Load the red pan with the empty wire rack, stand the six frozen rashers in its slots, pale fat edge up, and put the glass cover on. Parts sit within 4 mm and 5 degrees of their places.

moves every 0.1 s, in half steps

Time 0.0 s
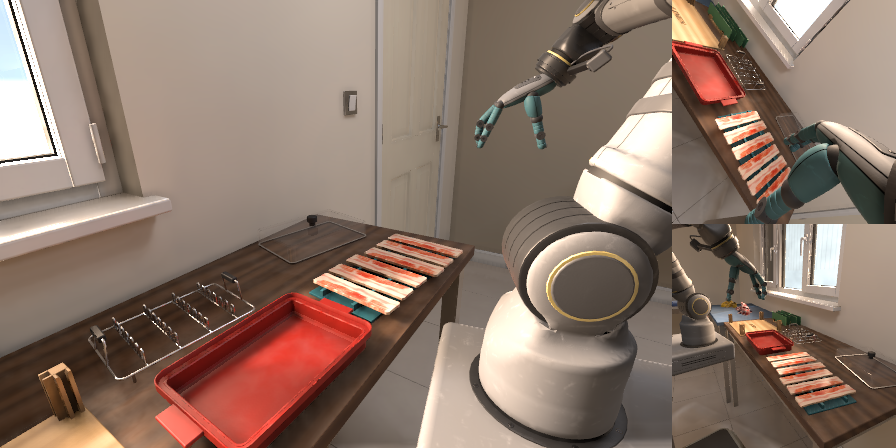C520 R576525412500600500408500538081t513490603i518589604m503590605e585483328

R498500501
B501495495
B503484483
B505469467
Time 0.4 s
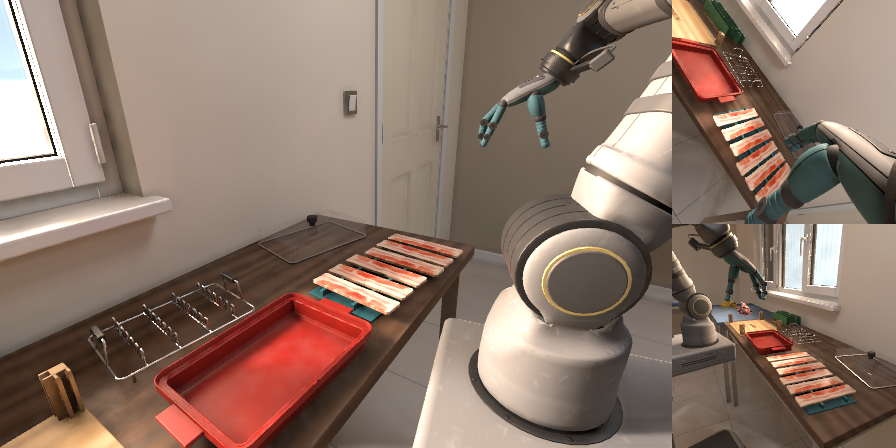C520 R580525415500600500409500541081t513490603i518589604m503590605e586483330

B506455452
B507446443
R500500504 B508443440
B508447444
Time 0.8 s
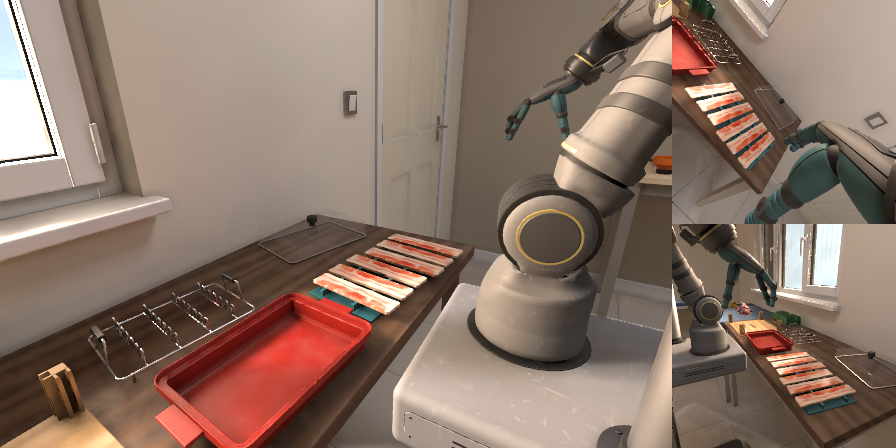C520 R602525434500600500417500556081t513490603i518589604m503590605e593483348

B506455452
B505468466
B503483482
hold
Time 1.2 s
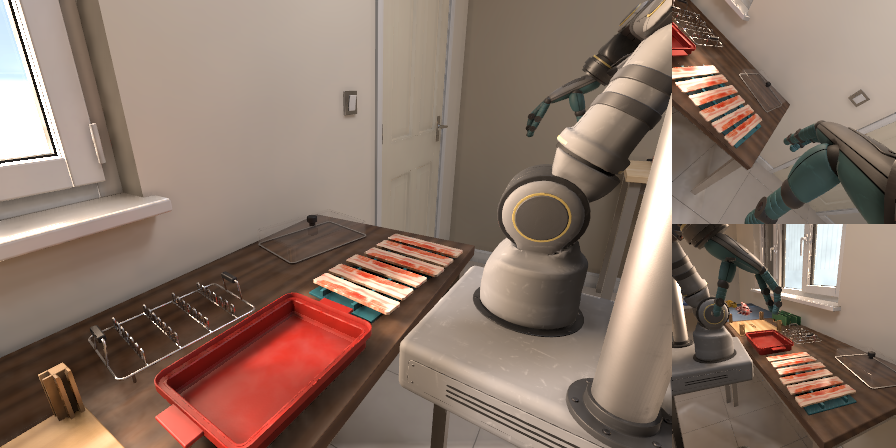C520 R614525443500600500422500563081t513490603i518589604m503590605e599483359

hold
hold
hold
hold
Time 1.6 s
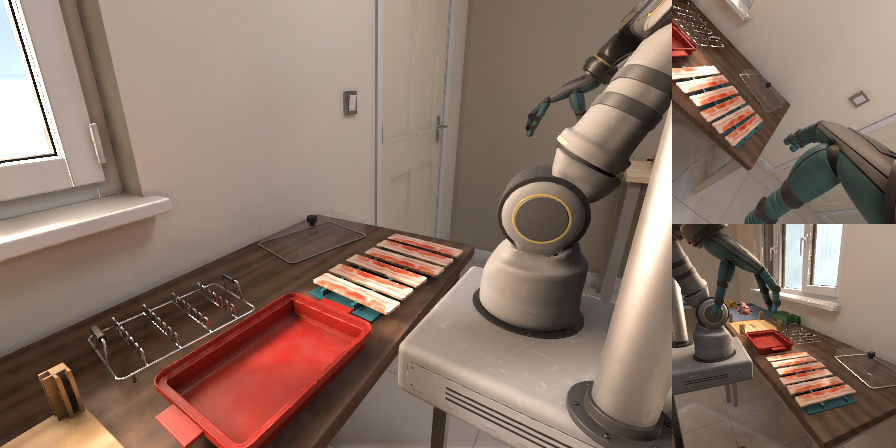C520 R614525442500600500422500562081t513490603i518589604m503590605e599483359

hold
R479504500500496500500t500501500i500499500m500499500
R457510501500492500500t500505501i500495501m500495500
R415518499500484500500t500504501i500495501
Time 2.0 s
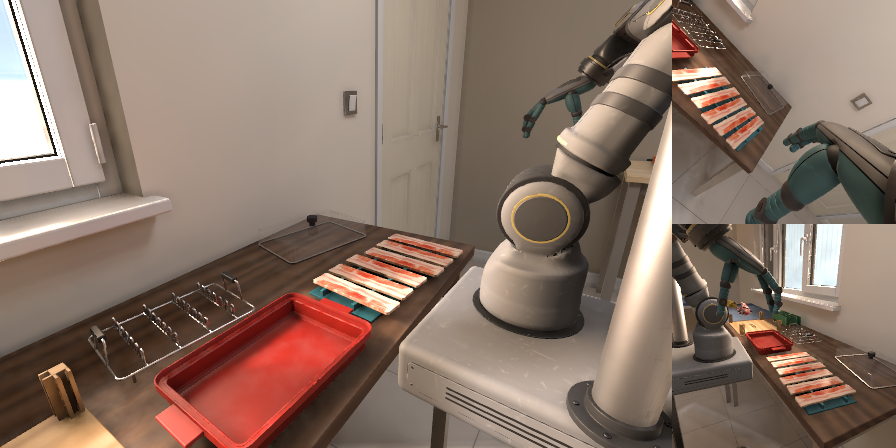C520 R610526442500600500420500561081t513492604i518586605m503587605e599483359

R377528497502476499500t500507501i500493501m500495500
R348534493502470499500i500496500m500495500
R334540489502466499500t500506501i500497501m500499500
R328540486502466499500t500517501i500490501m500494500
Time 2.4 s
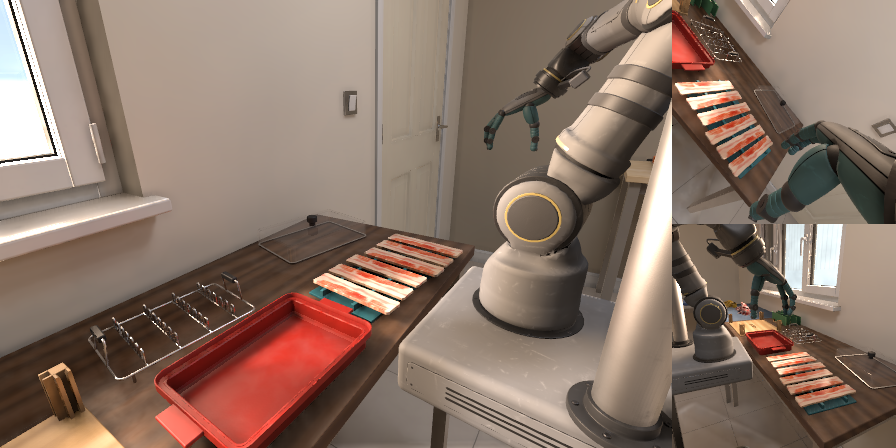C520 R588531441501600501412500547071t513499605i518581606m503583605e595482355

R326542482500464500500t500503500i500498500m500499500
R325542480500464500500t500513500i500491500m500494500
R325542478501464502500t500492499i500505499m500501500
R326542475501464502500
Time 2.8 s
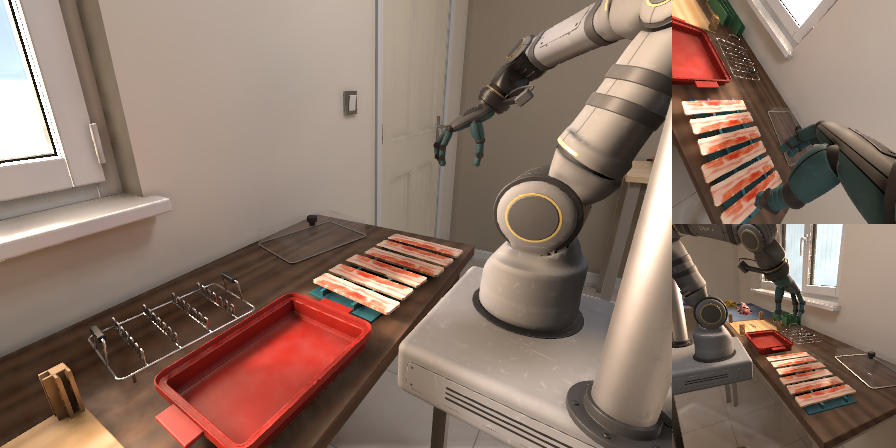C520 R560538438501600502404501529059t513506605i518576606m504579605e594482355

R327542472501466502500t500490499m500502500
R328542469503464501500
R327542468503464501500
R327542463503464501500
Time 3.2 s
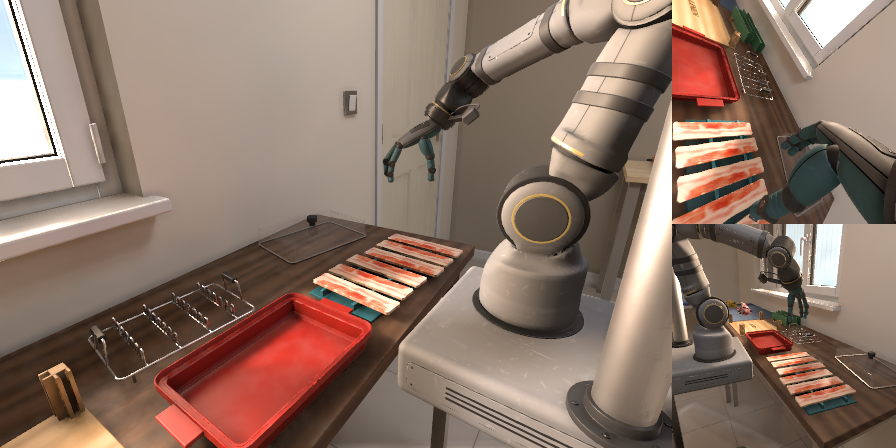C520 R533545433501600503401501510070t513498604i518580605m503581605e591479361

R327542461501464502500
R330542457501466502500
R332542456501466502500
R331542454501466502500
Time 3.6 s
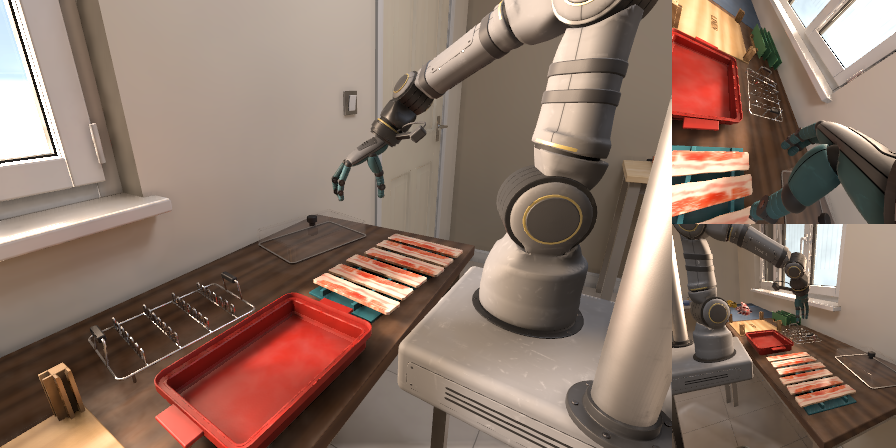C520 R507552426501600503400501491070t513498604i518580605m503581605e578476370

R331542451502464504500
R331542447502464504500
R332542444502464504500
R333542442504464503500
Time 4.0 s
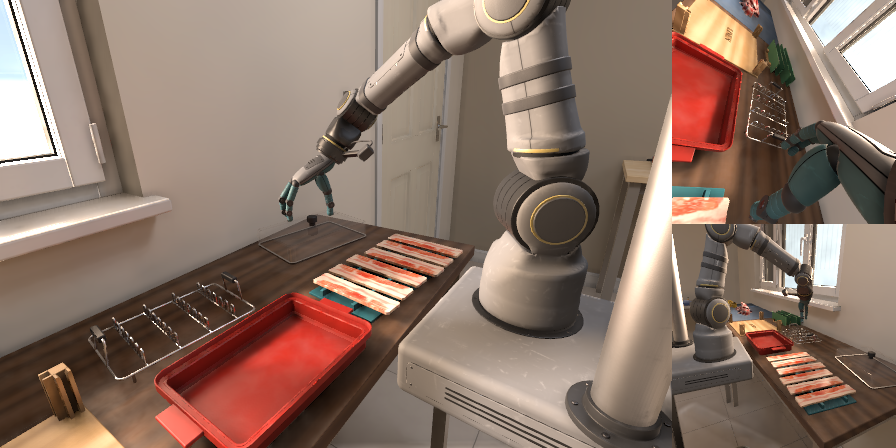C520 R481558418500600504404501472070t513498604i518580605m503581605e556477374

R334540439502464504500
R334540436502464504500
R335540433502464504500
R336542431502464504500
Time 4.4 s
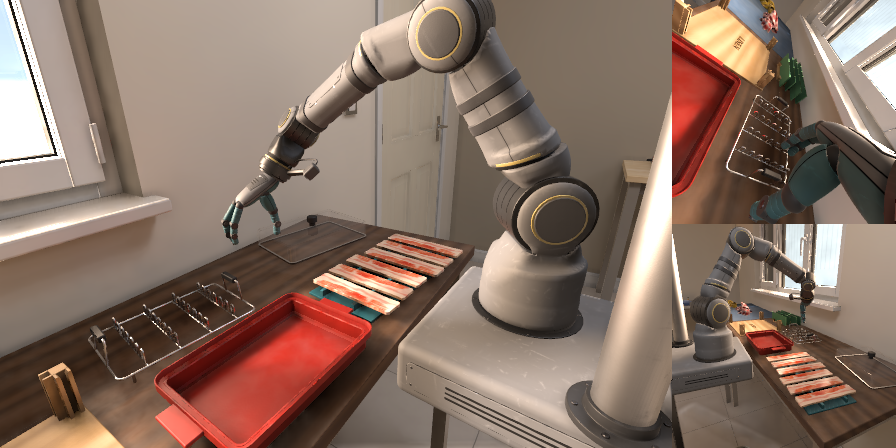C520 R456565408499600505411501454070t513498604i518580605m503581605e536484375

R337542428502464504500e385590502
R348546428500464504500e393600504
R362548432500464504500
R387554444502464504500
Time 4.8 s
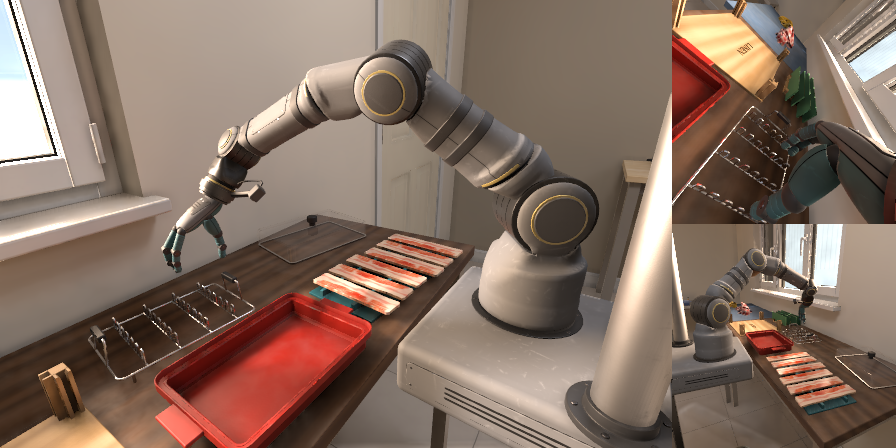C520 R432572397497600505421501438070t513498604i518580605m503581605e518499376

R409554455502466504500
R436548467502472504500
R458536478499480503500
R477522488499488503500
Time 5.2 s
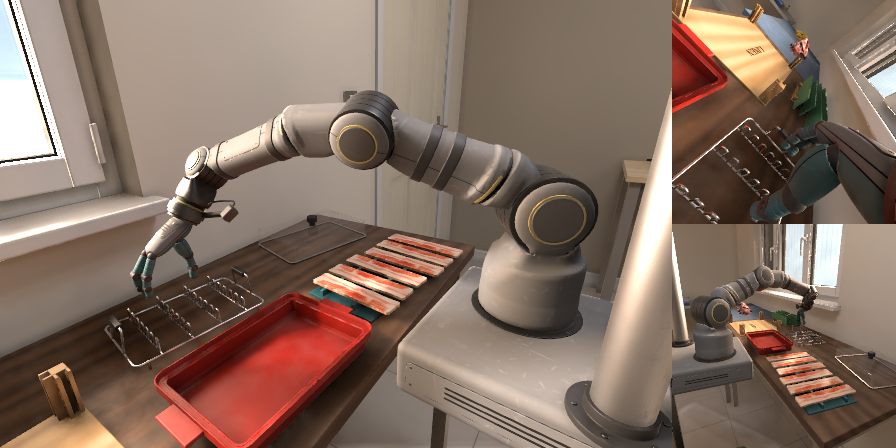C520 R422580392496600505431500427070t513498604i518580605m503581605e510514379

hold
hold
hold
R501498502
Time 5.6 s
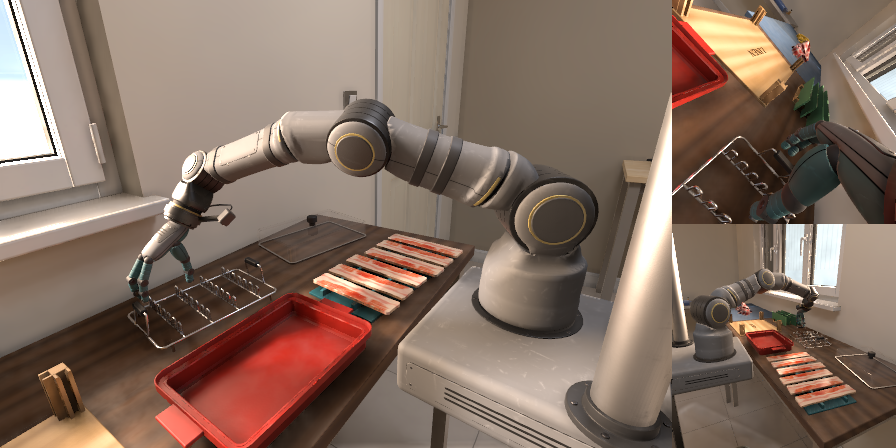C520 R421581391495600504433500426070t513498604i518580605m503581605e509517380

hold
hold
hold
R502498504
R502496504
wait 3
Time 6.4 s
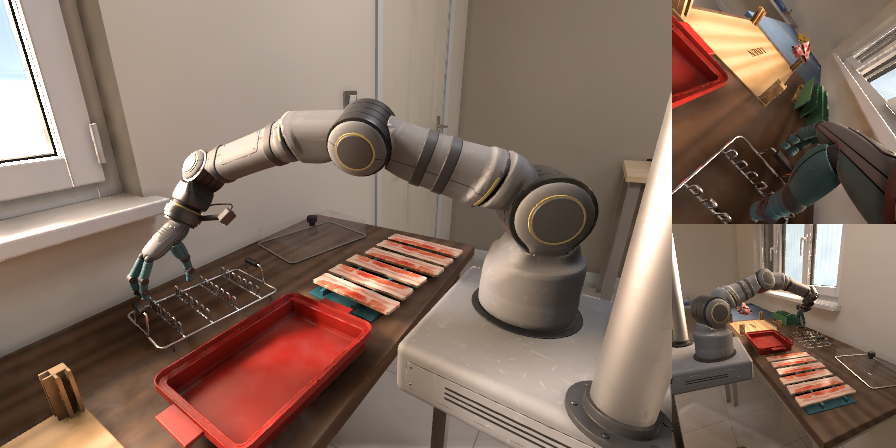C520 R421581392495600504433500426070t513498604i518580605m503581605e509517380

R510500518
R519500538499500498500
R531502568498500496500
R538504589497500495500
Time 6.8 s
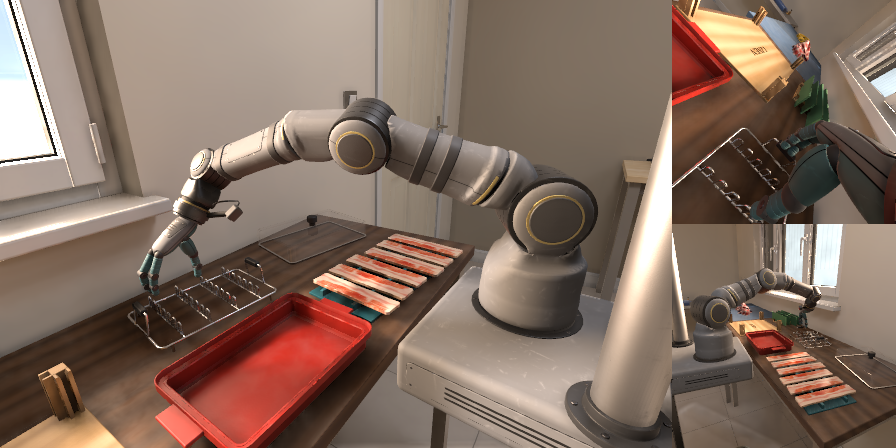C520 R424581398496600504433500426070t513498604i518580605m503581605e509517382

R538504589
R533504576496500497500
R522502547
hold
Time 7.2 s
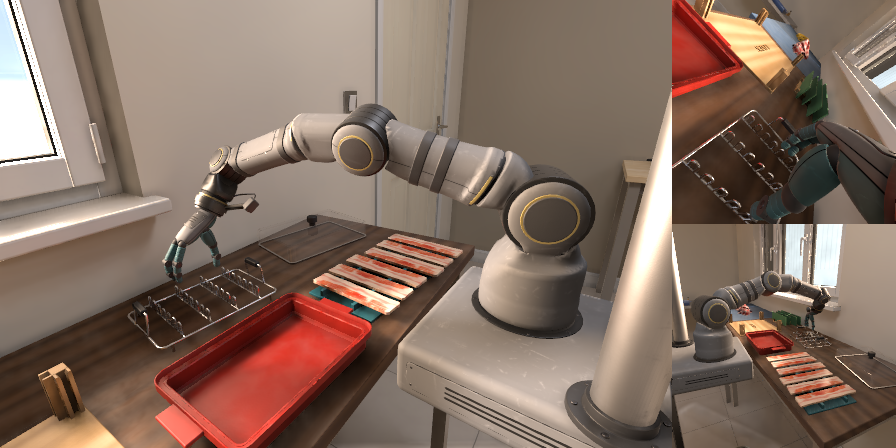C520 R428582409497600502433500426070t513498604i518580605m503581605e511519389

hold
hold
hold
R501524502t500503500i500498500m500497500
R501546502t500505500i500496500m500495500
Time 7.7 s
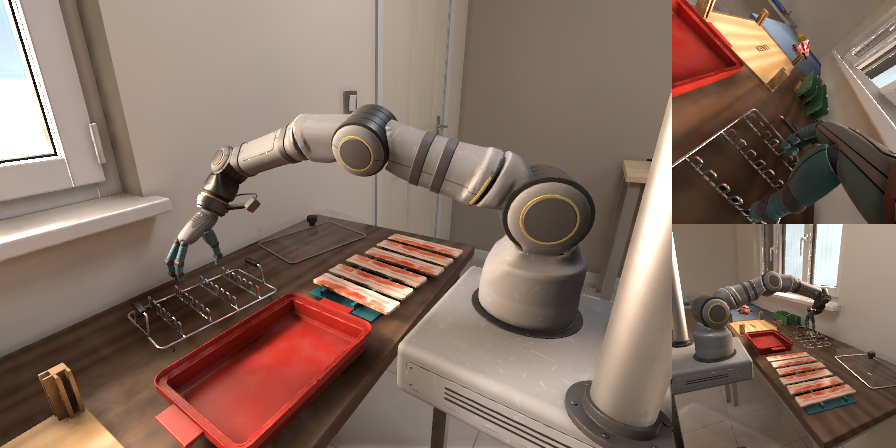C520 R429582409497600502433500426069t513498604i518580605m503580605e511519390

R501564502t500505500i500496500
R501564502t500505500i500496500m500495500
R503554501t500505500i500496500m500495500
R501542502t500505500i500495500m500495500
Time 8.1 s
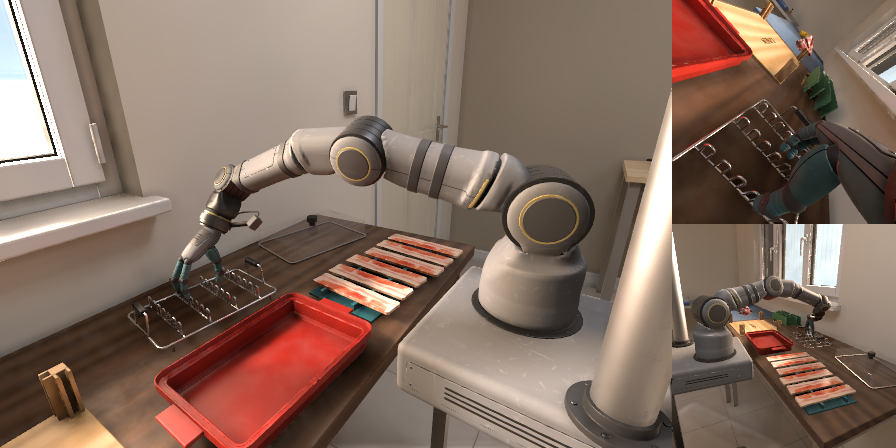C520 R429592410497600502433500426057t513504604i518575605m504574605e510524391

R503528501t500505500i500495500m500495500
R501516502t500499500i500501500m500495500
R501510502t500504500i500498500m500499500
Rt500511500i500494500m500497500
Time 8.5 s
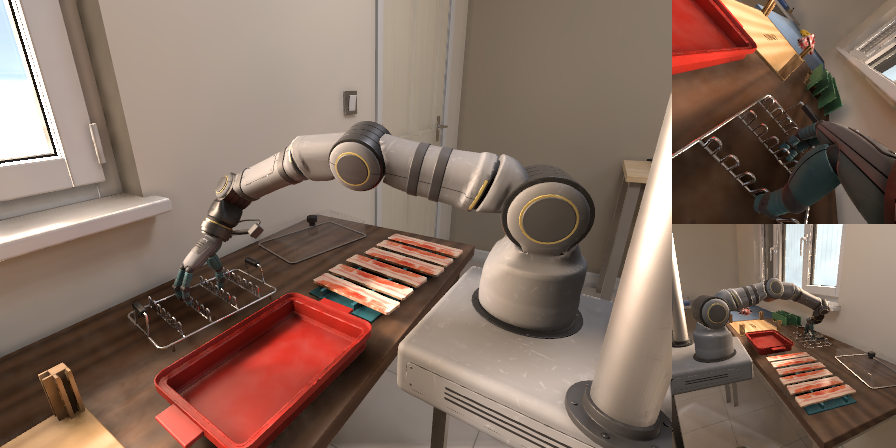C520 R429595409497600502433500426056t513505604i518574605m503571605e509525391

Rt501518499i500489500m500495499
Rt501518499i500489500m500494499
Ri500488500m500493499
R501500502
R501496502t501517498
R503488501e497494490
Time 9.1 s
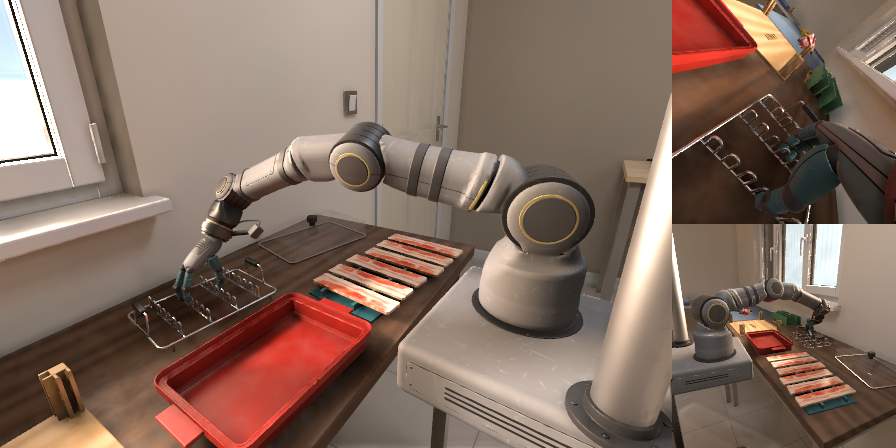C520 R429596410497600502433500426052t513507605i518573606m504570605e509525391

R504476498
R506460494
R512434489
R522416478500498500500
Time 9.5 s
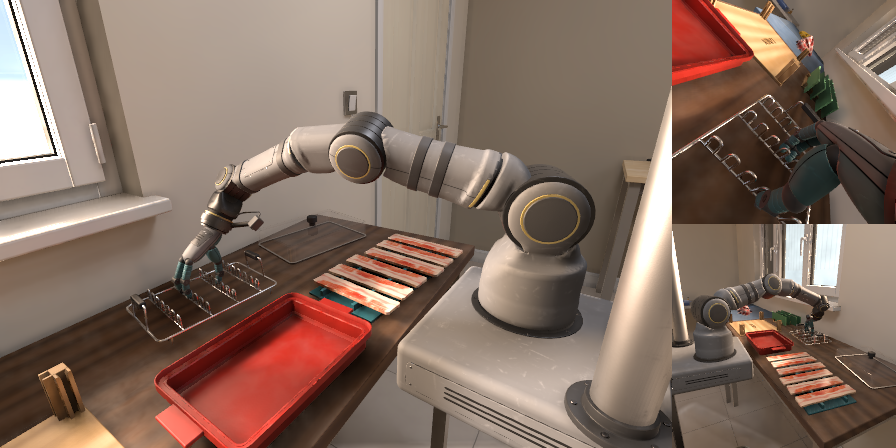C520 R430589409497600502433500426052t513507604i518573606m504569605e509522389

R540414457500496500500
R562428434
R586454407500494500500
R605476387499494498500
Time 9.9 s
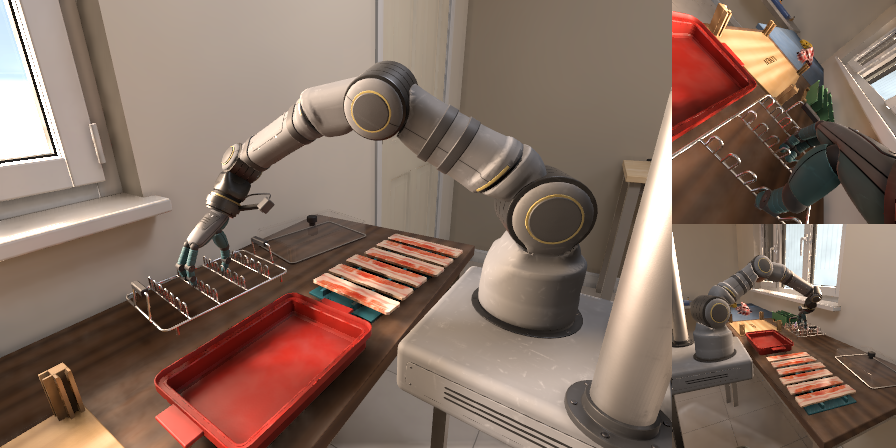C520 R439579398497600502434500425052t513507604i518573606m504569605e515505381

R617490376499492498500e581394432
R621498371499492498500
R619502372499492498500
R614506380
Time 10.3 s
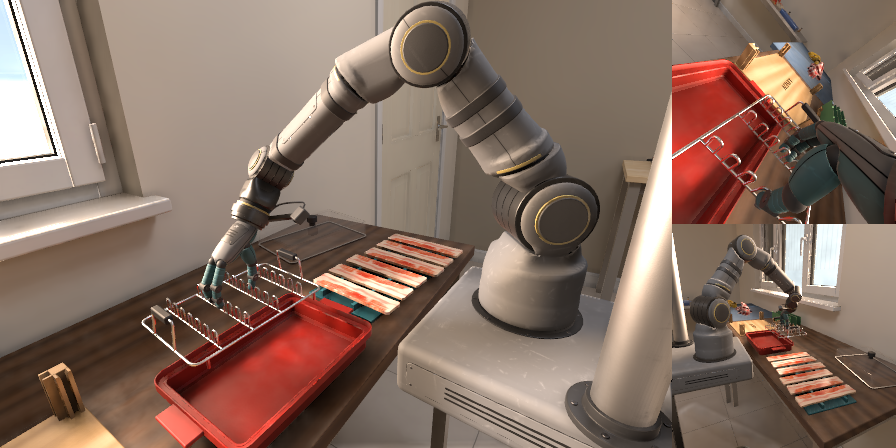C520 R457579378497600502437500422052t513507604i518573606m504569605e529489372

R600510395501494497500
R584514412
R561516437499496498500
R543514458
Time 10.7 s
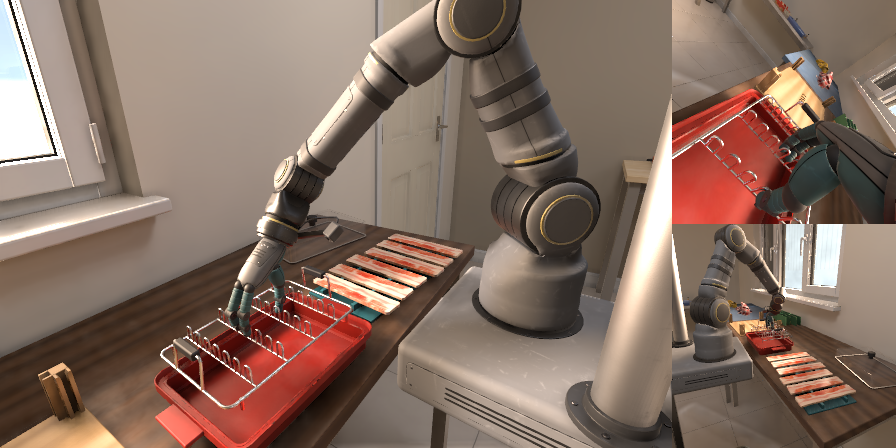C520 R470581364497600502439500421052t513507604i518573606m504569605e540482368

R524508478
R510502490500498500500
hold
hold
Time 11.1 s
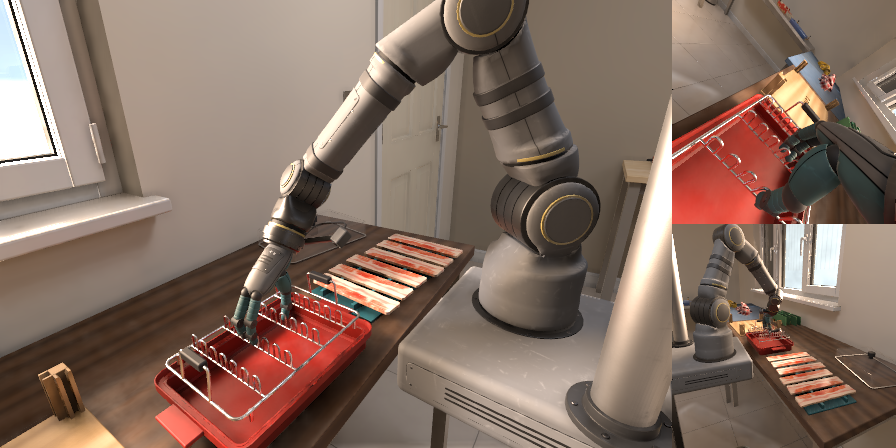C520 R472582362497600502439500420052t513507604i518573606m504569605e541481368

R501498502
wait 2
R500504504497500499500
R498512505496500497500
R498524505
R499532503497500499500
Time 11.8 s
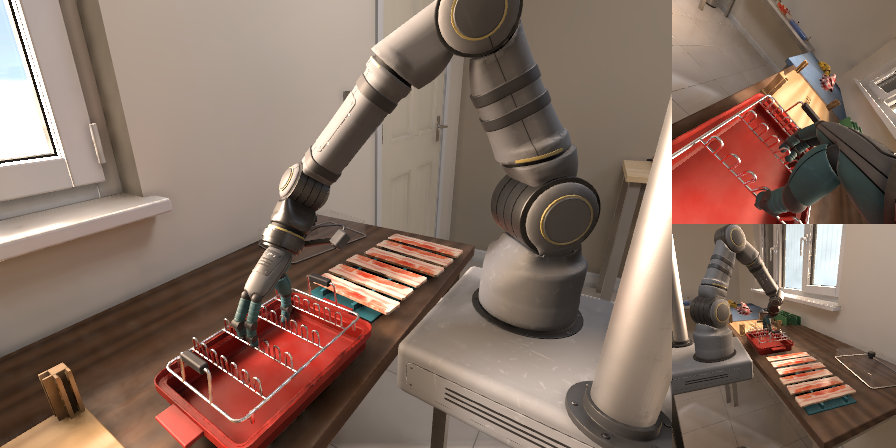C520 R472584363498600501440500420052t513507604i518573606m504569605e539482368

R501536502
R501538502
R501536502
R501532502
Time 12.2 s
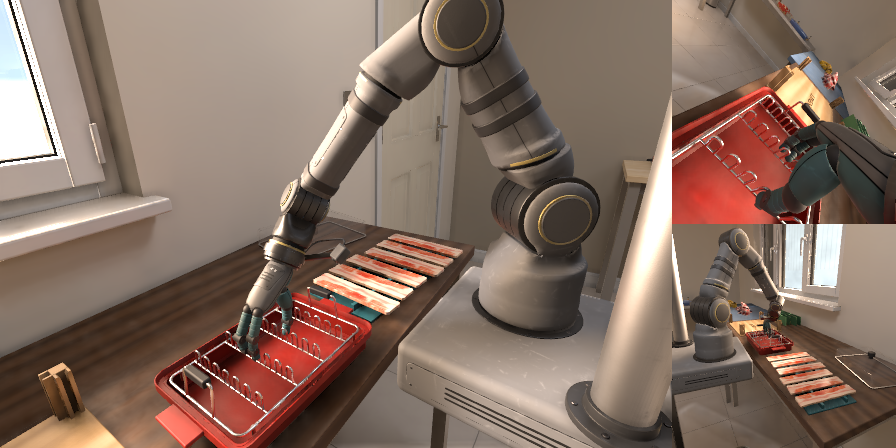C520 R472590363498600500440499420052t513507604i518573606m504569605e535484369

R501526502
R501522502
R501516502
R501510502e490506494
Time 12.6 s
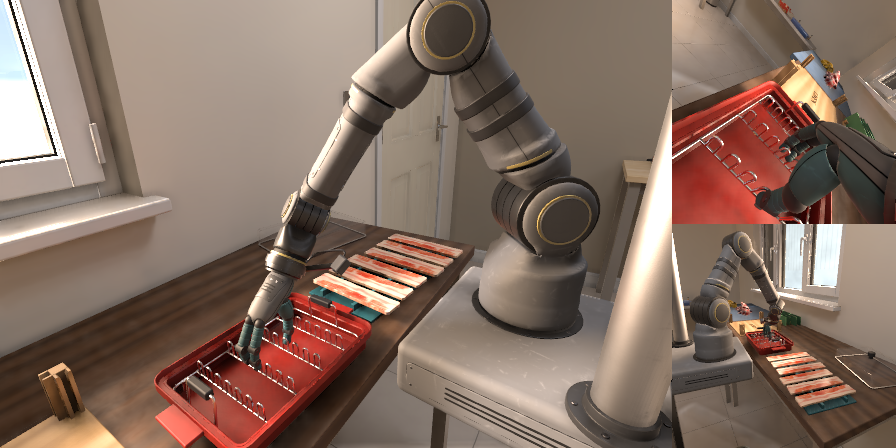C520 R472594363498600500440499420052t513507604i518573606m504569605e532486369

hold
hold
Ri499487499m500497500
hold
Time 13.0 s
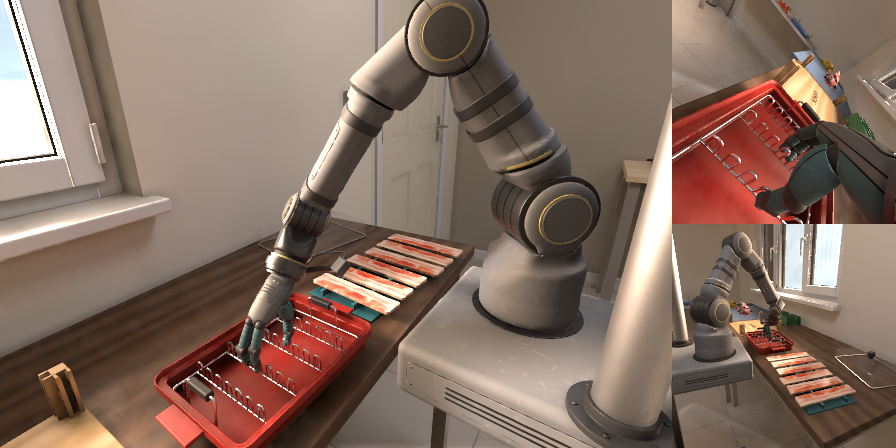C520 R472594363498600500440499420053t513506604i518574605m504569605e532486368

hold
Rt501509500i500494500m500498500
Rt501500500i501500500m500499500
R501500502t500499500i500501500m500501500
R501498502t500499500i500502500m500502500
R501496502t500498500i500502500m500503500
R501492502t500498500i500503500m500503500
R501478502t500492500i500508500m500512500
R500460500m500514500
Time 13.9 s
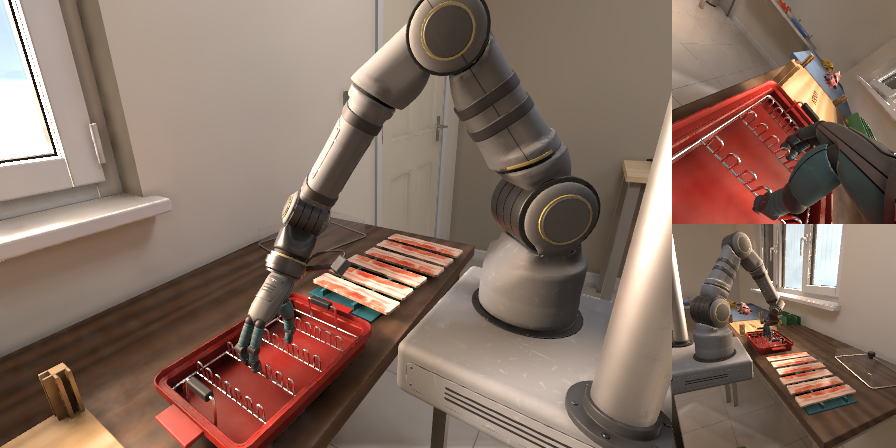C520 R472593363498600500440499420061t513503604i518579606m503574605e532486368

R501436502i500504500m500513499
R501422502i500499500m500503500
R501434502m500498500
hold
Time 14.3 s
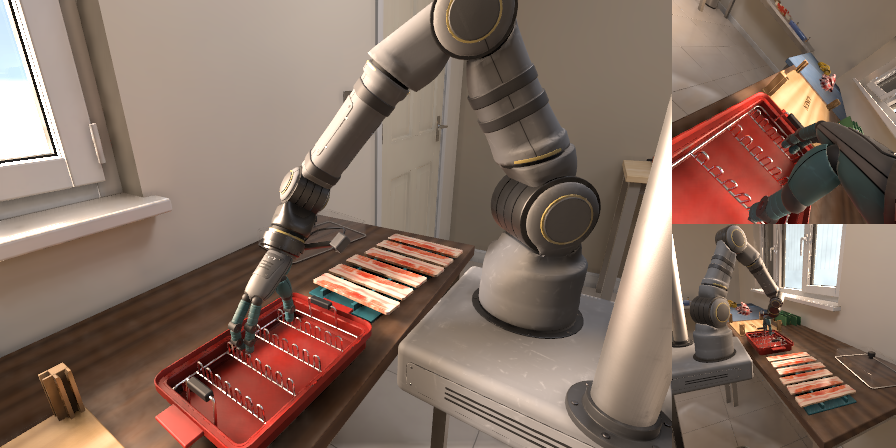C520 R472583363498600500440499420074t513497604i518582606m503584605e540482368

hold
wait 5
R499500503
R498500501
hold
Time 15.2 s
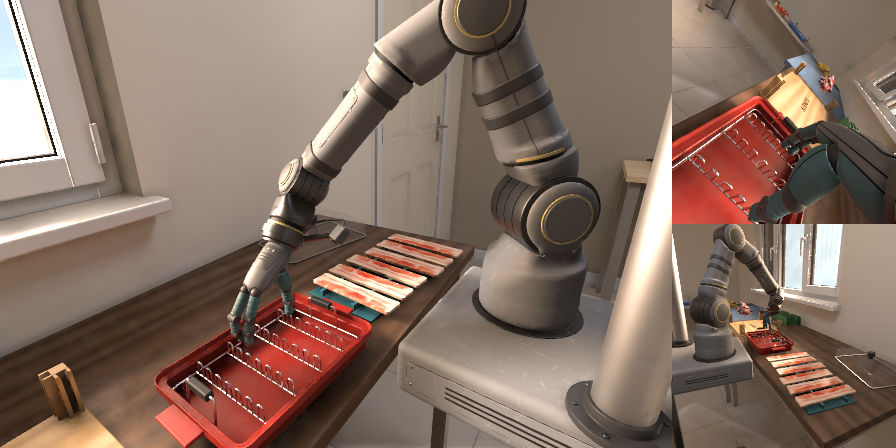C520 R472581363498600500440499420073t513497604i518581606m503582605e541481368

hold
hold
R502496508502508499500t500503500i500498500m500497500
R507492517504520498500t500506500i500492500m500492500
R515486531504538495500i500490500m500494500
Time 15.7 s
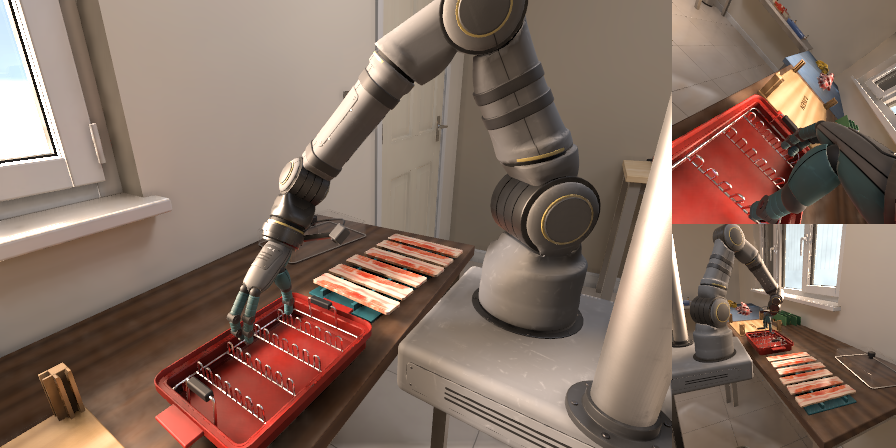C520 R472581363499600501437500422067t513499604i518579606m503579605e542481368

R522480547507556492500t500505500i500496500m500495500
R530478566508570489500t500505500i500497500m500495500
R538480582507578487500t500505500m500498500
R548486599507582487500t500502500i500499500m500498500
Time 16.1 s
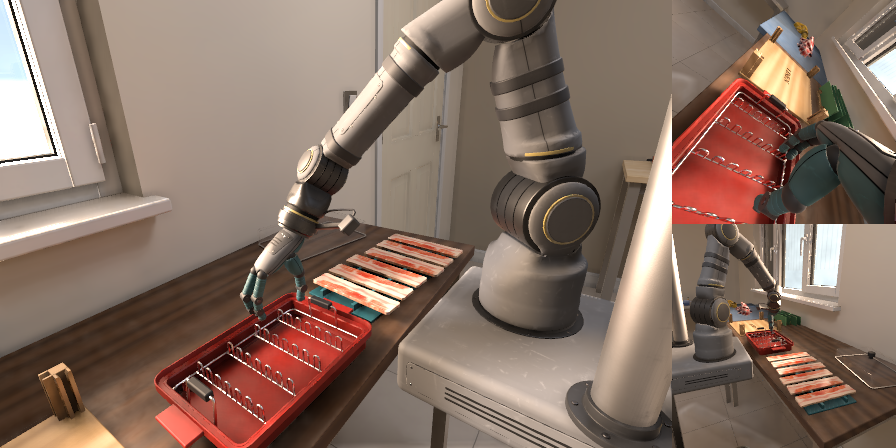C520 R476578372505600504415507448055t513505604i518573606m504573605e551478368

R555492611506584485500t500504500i500498500m500499500
R561496619505584484500t500510500i500494500m500496500
R565498622502584483500t500503500i500499500m500499500
R569500624500584484500t500498500
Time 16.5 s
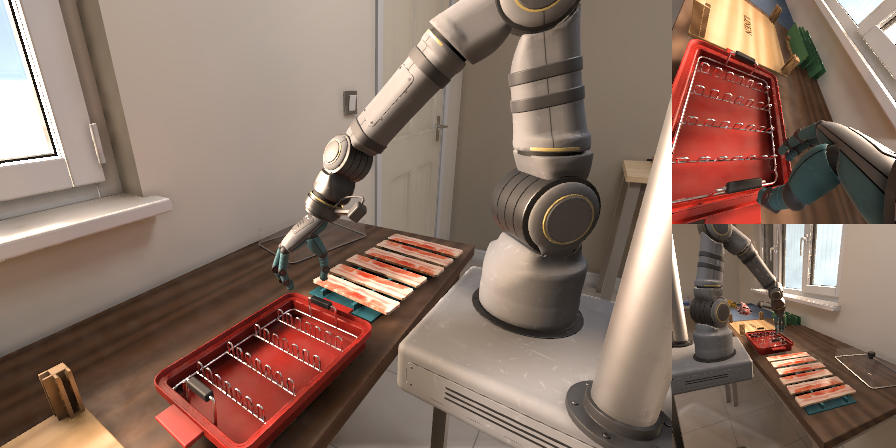C520 R486577390515599502402515490045t513512605i518569606m504571605e559476370

R571500625498584485500
R575502623498584483500
R578502621496584484500
R581502622493584483500
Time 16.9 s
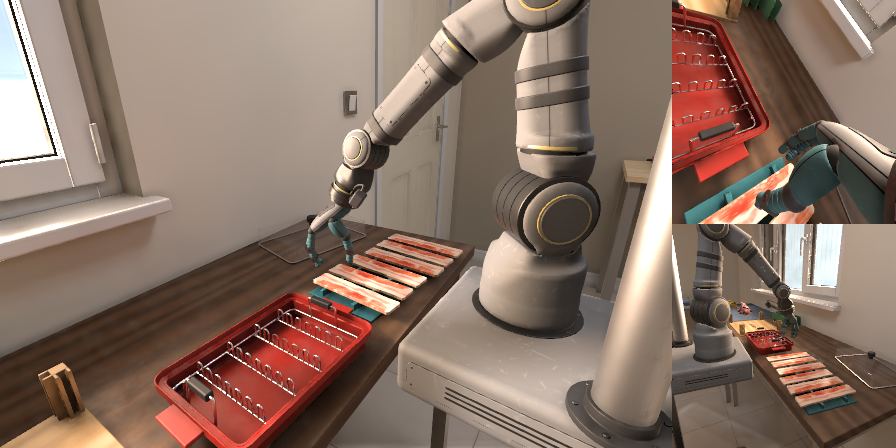C520 R497577408522597492409523534052t513507604i518571606m504572605e562476372

R583500621491586484500
R586500619490586485500
R590500617490584485500
R592502613489584488500
